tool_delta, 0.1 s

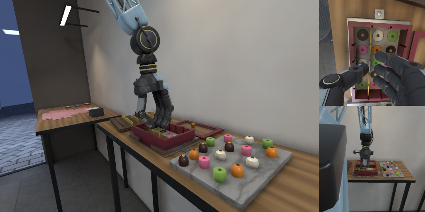R -25 161 557, 6 100 5, 80 -8 59, 10, tips 0 -18 175, 30 15 178, 0 15 178, -30 15 178. Camera 232, -1 18 98, 100 6 0

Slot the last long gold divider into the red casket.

R546503489500500500505t500498500i500503500m500503500r500503500
